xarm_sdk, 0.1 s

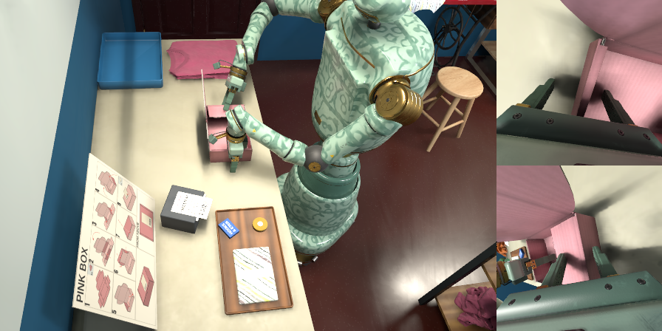R 465 -164 68, 42 48 -77, -9 -82 -57, 50. L 487 56 15, 5 0 -100, -11 -99 0, 89. Base. Camera 746 896 1123, -22 -57 -79, -97 24 10
right.set_servo_cartesian([465.0, -163.9, 67.6, -143.6, -17.7, -18.8])
right.set_gripper_position(389)
left.set_servo_cartesian([486.9, 55.7, 15.1, -179.8, -2.7, -6.2])
left.set_gripper_position(688)
base.move(0.0, 0.0, 0.0)

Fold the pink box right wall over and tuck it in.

right.set_servo_cartesian([474.0, -164.2, 63.8, -151.0, -23.9, -19.2])
right.set_gripper_position(387)
left.set_servo_cartesian([486.5, 56.0, 6.7, -177.9, -2.5, -6.0])
left.set_gripper_position(695)
base.move(0.1, -0.1, 0.0)
